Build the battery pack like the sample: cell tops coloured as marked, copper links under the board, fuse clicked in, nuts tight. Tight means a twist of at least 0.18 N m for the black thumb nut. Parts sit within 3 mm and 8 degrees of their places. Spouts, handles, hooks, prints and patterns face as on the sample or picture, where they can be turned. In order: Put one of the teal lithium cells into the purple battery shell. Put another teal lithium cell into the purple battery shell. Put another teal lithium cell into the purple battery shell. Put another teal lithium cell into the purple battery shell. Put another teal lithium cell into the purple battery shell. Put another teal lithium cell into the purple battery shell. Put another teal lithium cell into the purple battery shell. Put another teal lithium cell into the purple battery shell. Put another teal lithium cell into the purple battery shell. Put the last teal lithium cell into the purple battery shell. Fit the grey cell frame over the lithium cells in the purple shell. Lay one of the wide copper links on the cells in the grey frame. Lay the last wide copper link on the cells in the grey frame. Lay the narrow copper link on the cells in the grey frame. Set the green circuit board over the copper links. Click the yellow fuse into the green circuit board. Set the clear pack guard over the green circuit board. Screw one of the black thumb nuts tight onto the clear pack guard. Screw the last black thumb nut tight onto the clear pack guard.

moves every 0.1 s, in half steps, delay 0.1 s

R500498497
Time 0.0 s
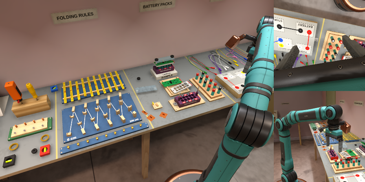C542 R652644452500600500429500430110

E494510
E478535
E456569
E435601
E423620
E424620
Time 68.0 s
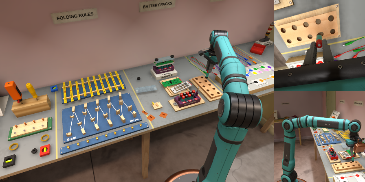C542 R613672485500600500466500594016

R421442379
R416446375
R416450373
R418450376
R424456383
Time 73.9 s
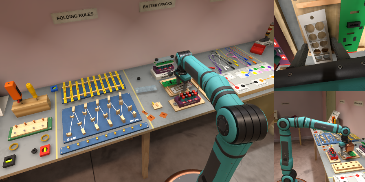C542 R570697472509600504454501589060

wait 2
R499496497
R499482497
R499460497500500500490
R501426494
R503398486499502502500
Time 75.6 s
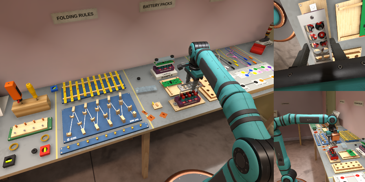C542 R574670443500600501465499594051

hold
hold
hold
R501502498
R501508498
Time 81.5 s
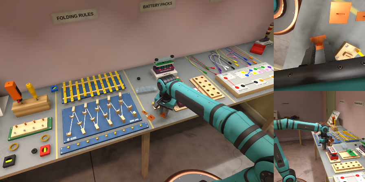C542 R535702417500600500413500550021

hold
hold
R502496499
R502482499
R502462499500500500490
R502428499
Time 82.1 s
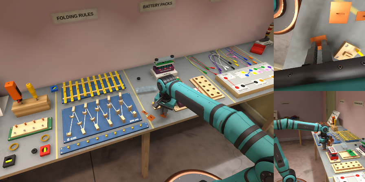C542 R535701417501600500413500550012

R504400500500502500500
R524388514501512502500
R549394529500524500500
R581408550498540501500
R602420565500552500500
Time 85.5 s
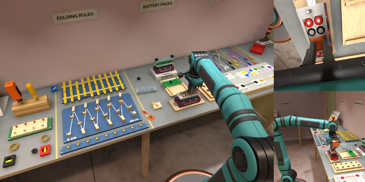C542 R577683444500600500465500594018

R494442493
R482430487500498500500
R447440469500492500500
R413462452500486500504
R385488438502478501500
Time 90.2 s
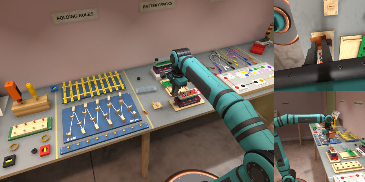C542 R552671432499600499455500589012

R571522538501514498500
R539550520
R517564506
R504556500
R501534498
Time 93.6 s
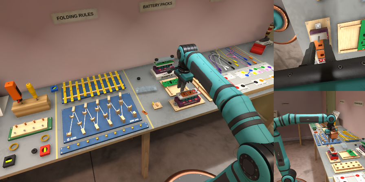C542 R556670437500600500458500591021

R363546456500462500500
R362548458501462503500
R363548457501462503500
R362546457500464503500
R376552461499468502500
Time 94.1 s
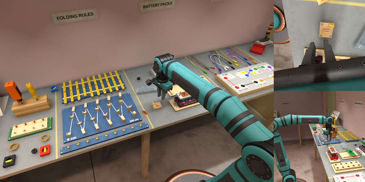C542 R528680429501600500436500577021

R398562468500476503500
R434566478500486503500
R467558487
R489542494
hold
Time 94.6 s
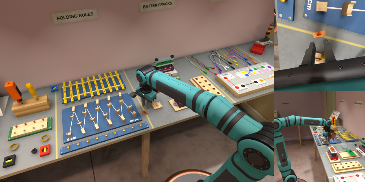C542 R508692423500600500424500565021

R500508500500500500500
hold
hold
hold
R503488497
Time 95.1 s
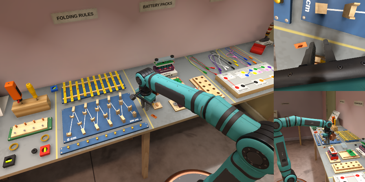C542 R508695423500600500424500565021

R508478493
R526468481
R547470465500498500500
R563486457
R564506455
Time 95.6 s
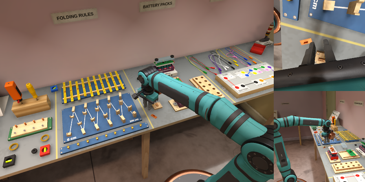C542 R513691420500600500424500565021

R545524470
R524530482
R509522492
R503510497
hold
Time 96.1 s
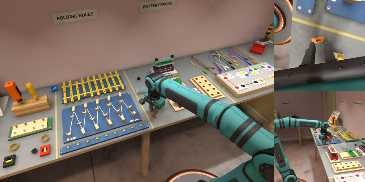C542 R520695415500600500424500564021

hold
R503514497500498500500
R506528498
R507536496
R506530498
R503518497
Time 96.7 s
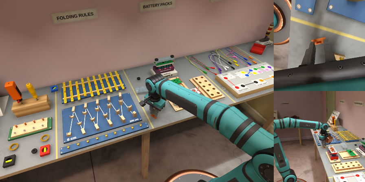C542 R520699414500600500423500564021

R502508499500500500487
hold
hold
hold
R502496499
R502482499
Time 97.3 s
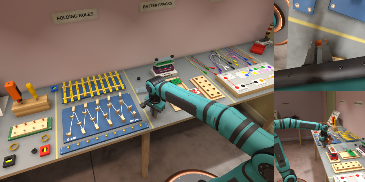C542 R521702414500600500423500564012

R502462499500500500490
R503428500
R511406504500502500500
R541400518500508500500
R576410535500516500500
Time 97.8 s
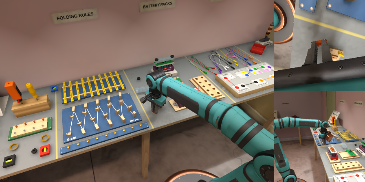C542 R521690415500600500423500564012

R609424554500526500500
R627434564500532500500
R636438566500536500500
R638444566501536499500
R638454567501534498500
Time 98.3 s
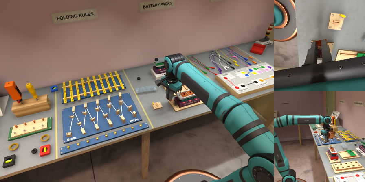C542 R544675427499600499437500578012

R636468568500534497500
R641488570499534497500
R640504570499534497500
R628524561501528498500
R604540551501520498500
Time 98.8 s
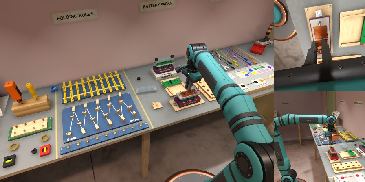C542 R573671441499600499459500591012

R566550529
R533550513
R510534502
hold
R499504497
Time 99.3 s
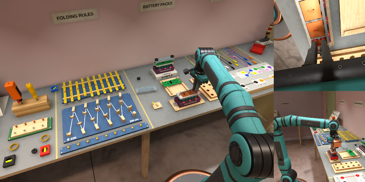C542 R584680447499600500464500593012

hold
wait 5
R499502497
R499508497
R499512497500502500500
R501512498
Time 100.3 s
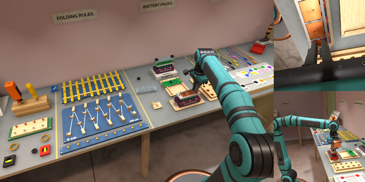C542 R584681447500600500464500593012

R501508498
hold
R500500496
hold
hold
R501500496500500500510
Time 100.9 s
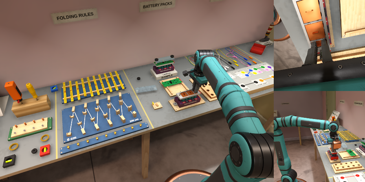C542 R584682447500600500465500594012

R501500498500500500506
hold
hold
R501492498
R501478498
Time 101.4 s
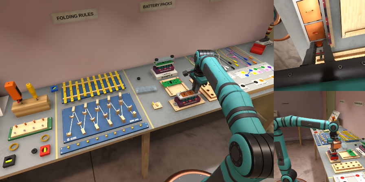C542 R584682446500600500465500594018

R494464504
R483454517
R465464542
R443486573500498500500
R425508598500498500515
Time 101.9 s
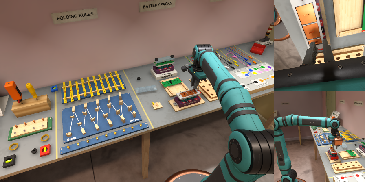C542 R580676451500600500465500594018

R414522611
R411526616
R411528616502500501500
R416532607
R426542592502498501500
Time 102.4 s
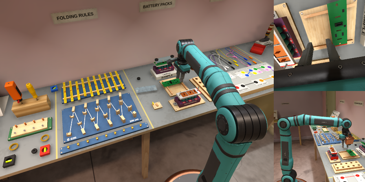C542 R562681474500600500464501593033

R447546565
R471546536
R489536511
R498520499
hold
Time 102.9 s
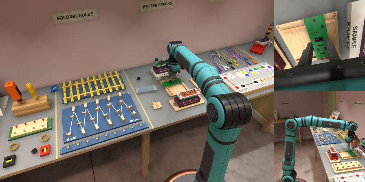C542 R554690486500600500464500593033

hold
hold
R499512497
R499526497
R499532497
R501526496
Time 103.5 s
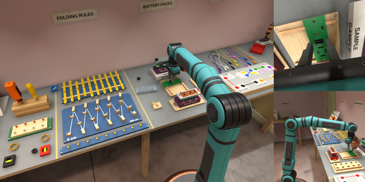C542 R554693486500600500464500593033

R501514496
R501504496500500500481
hold
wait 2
R499494497
R499482497500500500490
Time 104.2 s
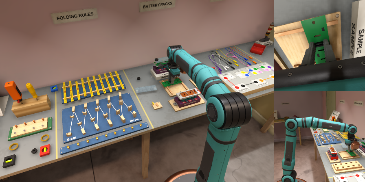C542 R554696486500600500464500593022

R500466496
R506440485
R513422466
R527418431
R540424398
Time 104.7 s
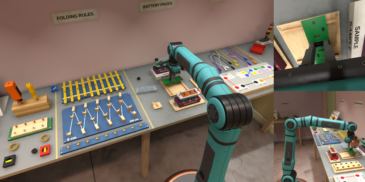C542 R555689484500600500464500593022

R549432375500502500500
R553436366
R551438368501502498500
R552442370
R546454385
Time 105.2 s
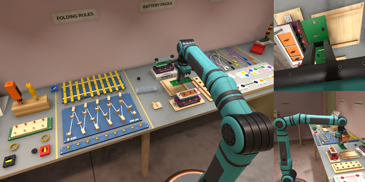C542 R564674460500600500464500593022

R539472403500502500500
R524498436
R513518464
R505520487498500499500
hold
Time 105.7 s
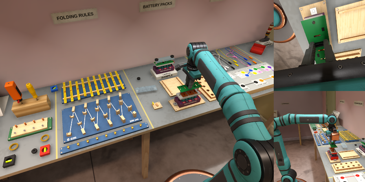C542 R571670442500600501465499594022

hold
hold
R501498496502500501500
R501500496
R501504496
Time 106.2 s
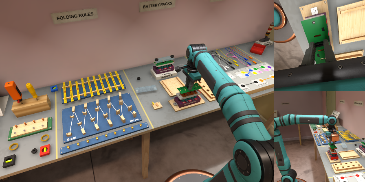C542 R571672442500600500465500594022

R501506498
R501512498
R501516498
R501522498
R501524498
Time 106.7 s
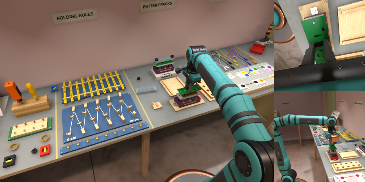C542 R571674442500600501465499594022

hold
R501508498
hold
hold
R501502498
R501498498
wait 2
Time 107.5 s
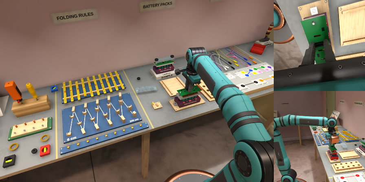C542 R571676442500600501465499594022

R501502498
R501506498
R501508498
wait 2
R503504499
R503502499
R500500500
hold
R499496497
R500496496
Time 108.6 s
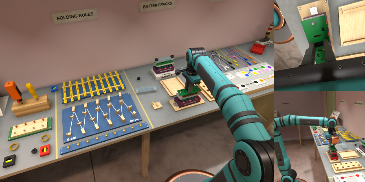C542 R571676442500600500465500594022

hold
hold
R501498496
R501498496
R503498497
hold
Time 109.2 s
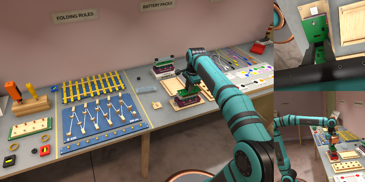C542 R571676442500600501465499594022

R501500498
R499504497
hold
hold
hold
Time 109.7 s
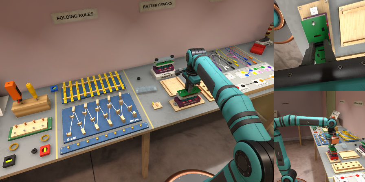C542 R571677442500600501465499594022

hold
R501510498
R501520498
R501526498
R501520498
R501512498
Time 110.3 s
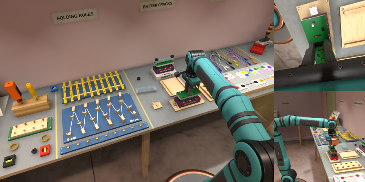C542 R571681442500600501465500594022

hold
hold
R501500498500500500510
hold
hold
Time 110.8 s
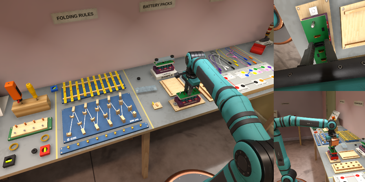C542 R571682442500600501465499594032

hold
R501494496
R501484496
R499468497
R492446497502496501500
R481432495502488501500
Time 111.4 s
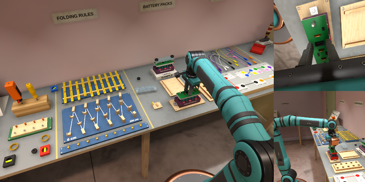C542 R572680442500600501465500594032

R450442490500466500500
R417466487500442500487
R383494483498416499500
R366510482499398502500
R358526480499388502500
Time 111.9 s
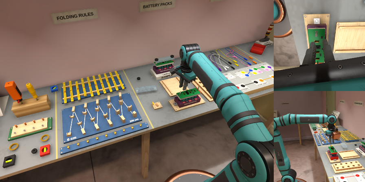C542 R560671440500600501441499581019

R359538480499384501500
R360548479500384500500
R366552480500390500500
R389562484501414502500
R422568487498444502500
